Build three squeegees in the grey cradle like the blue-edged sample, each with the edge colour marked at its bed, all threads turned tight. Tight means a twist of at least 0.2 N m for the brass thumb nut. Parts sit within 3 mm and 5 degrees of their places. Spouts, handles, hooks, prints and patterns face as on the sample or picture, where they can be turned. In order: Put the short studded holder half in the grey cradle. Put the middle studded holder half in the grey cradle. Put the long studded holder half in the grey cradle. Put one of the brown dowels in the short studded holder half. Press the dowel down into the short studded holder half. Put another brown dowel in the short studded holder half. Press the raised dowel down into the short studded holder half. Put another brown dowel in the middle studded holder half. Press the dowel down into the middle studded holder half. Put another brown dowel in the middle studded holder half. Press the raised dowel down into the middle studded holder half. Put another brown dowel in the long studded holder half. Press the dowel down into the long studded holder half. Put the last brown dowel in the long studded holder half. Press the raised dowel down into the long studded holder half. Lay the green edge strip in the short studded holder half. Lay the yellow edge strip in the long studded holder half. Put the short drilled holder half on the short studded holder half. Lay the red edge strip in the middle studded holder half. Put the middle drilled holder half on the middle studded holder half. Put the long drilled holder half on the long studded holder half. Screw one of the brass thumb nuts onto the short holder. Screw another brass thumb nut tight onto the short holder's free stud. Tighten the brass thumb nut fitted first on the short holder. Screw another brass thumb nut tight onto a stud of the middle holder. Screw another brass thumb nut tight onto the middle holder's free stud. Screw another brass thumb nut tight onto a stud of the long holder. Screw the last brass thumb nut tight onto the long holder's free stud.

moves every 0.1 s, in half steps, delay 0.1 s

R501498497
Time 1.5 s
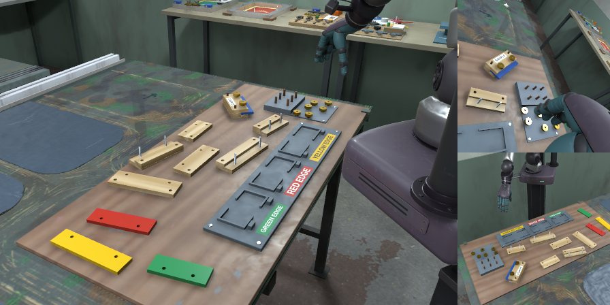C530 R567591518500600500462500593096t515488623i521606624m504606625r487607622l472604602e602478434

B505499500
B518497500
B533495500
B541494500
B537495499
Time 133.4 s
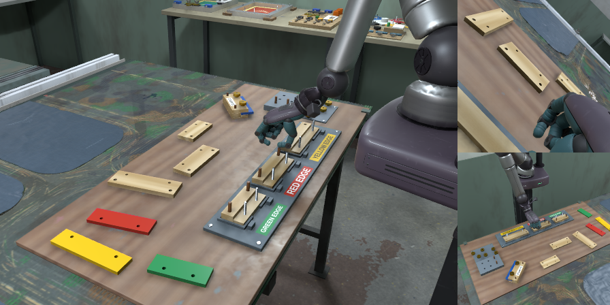C530 R529642495492600504405492529008t517531605i518564608m507544574r490540566l479539560e584509497

R499518498
Rt501497504
R500508500t501497506
R500500500t501496507
R501494502t501495507
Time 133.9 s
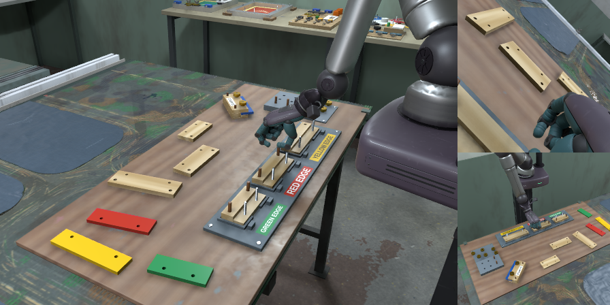C530 R529643495493600504405492529006t517533602i518564608m507544574r490540566l479539560e583509498

R501490502
R503488501t501495505
R506486500
R517488499
R524488501t499499499
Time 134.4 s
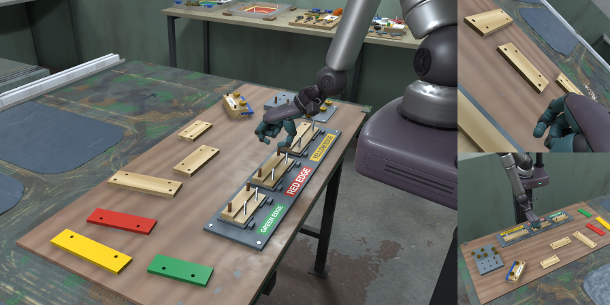C530 R529641495493600504405492529010t518529610i518564608m507544574r490540566l479539560e585507496

R522492500t499502497
Rt499503497
Rt500502498
hold
hold
R505486513
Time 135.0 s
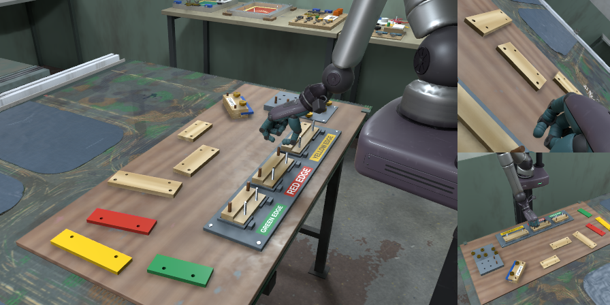C530 R532639495492600504405492529009t518530607i518564608m507544574r490540566l479539560e588506496

R509474533500502500500
R518472568500508500500
R525478600500516500500
R532488628500526500500
R535494639500532500500
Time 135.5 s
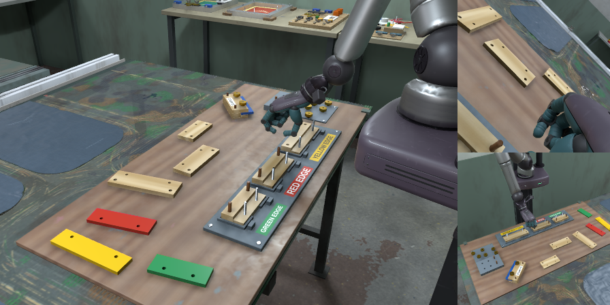C530 R534636504493600504406492532009t518530607i518564608m507544574r490540566l479539560e595504494

R537498645498536501500
R535498646498538501500
R535498646500540500500
R535498646500542500500
R535498646499542498500
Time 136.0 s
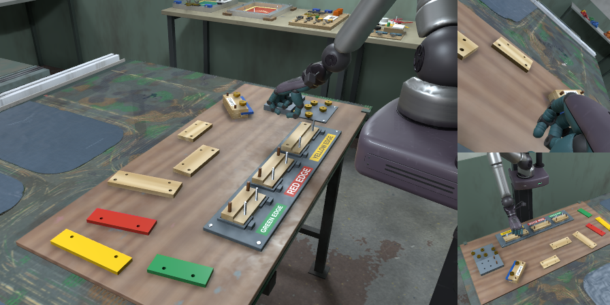C530 R540635533494600505416492554009t518530607i518564608m507544574r490540566l479539560e605509497

R535498646500540500500
R535496646500540500500
R534498644500540500500
R534504642500536500500
R531514637500530500500
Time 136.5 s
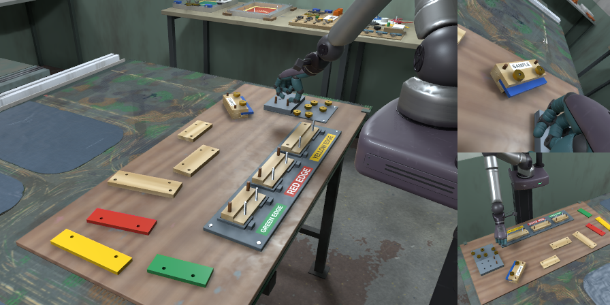C530 R547635563495600505434493575009t518530607i518564608m507544574r490540566l479539560e605515502

R529536609500520500500
R522554578
R511560543
R506554519
R502536506
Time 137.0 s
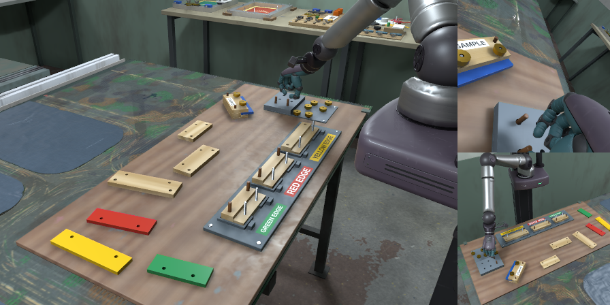C530 R551643584496600504445494584009t518530607i518564608m507544574r490540566l479539560e606530508

hold
hold
hold
hold
hold
hold
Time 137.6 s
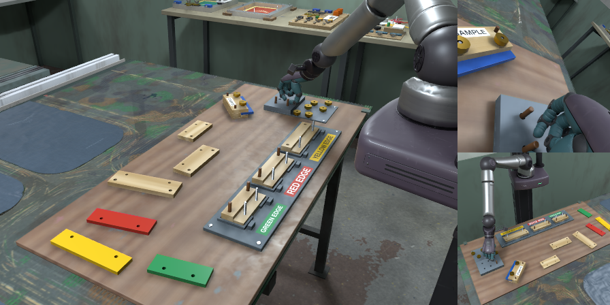C530 R551647585496600505445494584009t518530607i518564608m507544574r490540566l479539560e605534510

R498496496
hold
R498496496
R498496496
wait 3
Rt500504500i501495500
hold
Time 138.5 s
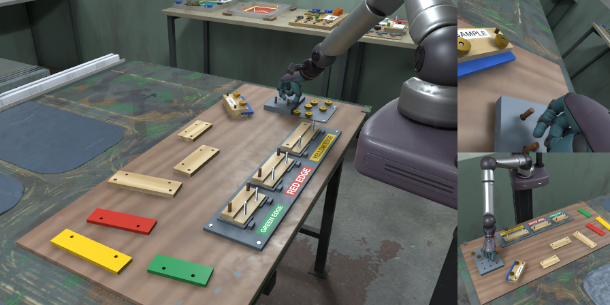C530 R551647585496600505445494584009t518530607i518564608m507544574r490540566l479539560e605533510

Ri501495500
Rt500503500i501495500
Ri500495500
Rt500502500i500495500
Rt500498499i500499499
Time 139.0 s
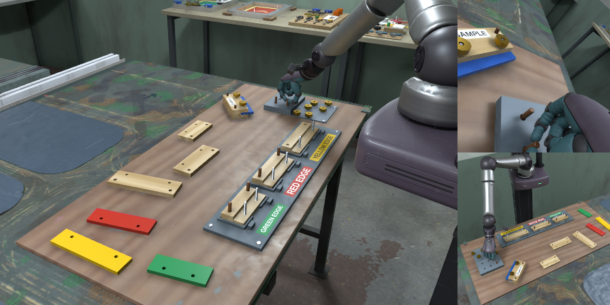C530 R551647585496600505445494584000t518535607i519556608m507544574r490540566l479539560e605533510

Rt500501498i500498498m500500499r500500499l500500499
Rt501504497i501496497m500500497r500500497l500500497
Rt501506497i501495497l501500497
R501496497m500500497r500500497
R501480497t500506498i501494498m500500497r500500497l501501497
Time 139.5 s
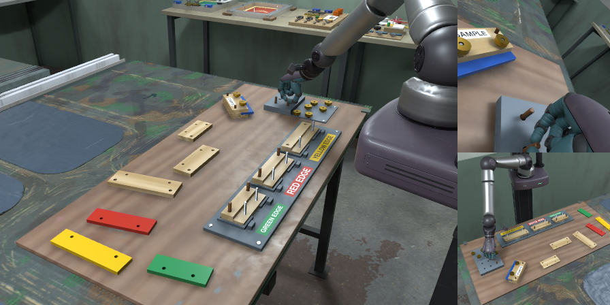C530 R551647585496600505445494584000t518535606i519554607m507544572r490540564l479539557e605534510

R501458497m500500497
R499426492t500504499i501496499m500500497r500500497l500500498
R498406479t500503498i500497498m500500497r500500497l500500498
R491414443500496500500m500500497r500501498l500501498
R487438406500490500500
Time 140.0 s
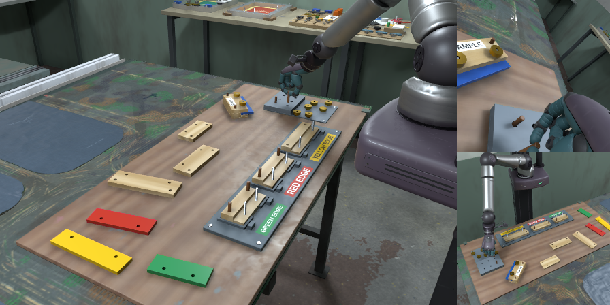C530 R551638584496600505445493584000t517535606i519554608m507544567r491540560l479539554e606526507

R481468378500486500500r499502499l500501499
R480486365500484500500i501496498m500500499
R479496361500484500500t501504499m500501498r499501499l500501499
R480498359500484500500t501505498r500501499l500501499
R479498357500484500500i501495497r500501498
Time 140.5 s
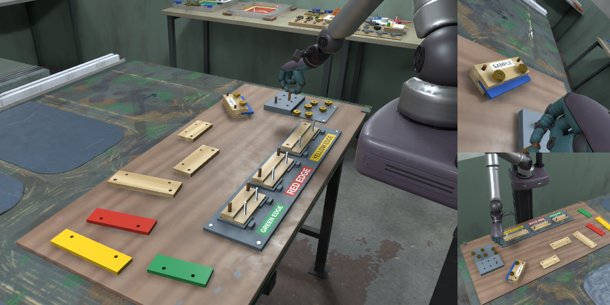C530 R548630562496600506439493579000t517535606i519554608m507544565r490542558l479541552e602510498

R480498359499484498500t501506498i501494497m500500499
R480500359499484498500r500501499
R480500359497484499500
R480500359498484501500t501506497
R481504363498484501500
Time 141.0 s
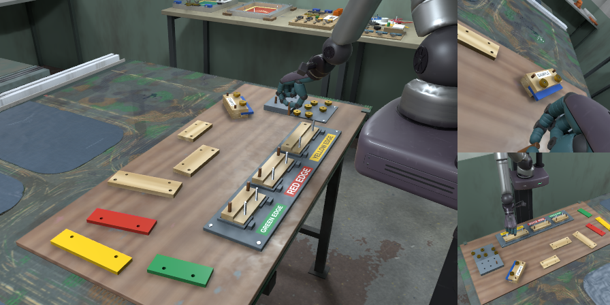C530 R544630534496600505430493571000t518535606i519554608m507545563r490543556l478542551e592499490

R485520376500488500500
R486538395500492500500
R492548430
R496548458
R499532481
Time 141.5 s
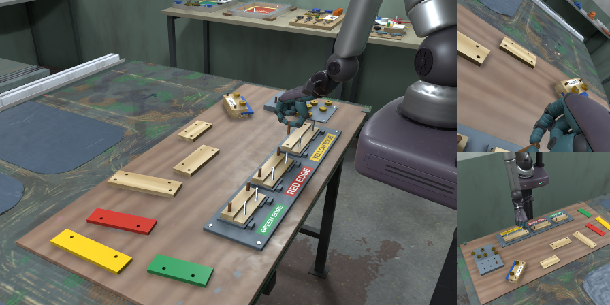C530 R541635511495600505425493566000t518535606i519554608m507545563r490543556l478542551e582499489

R501518493
hold
hold
hold
hold
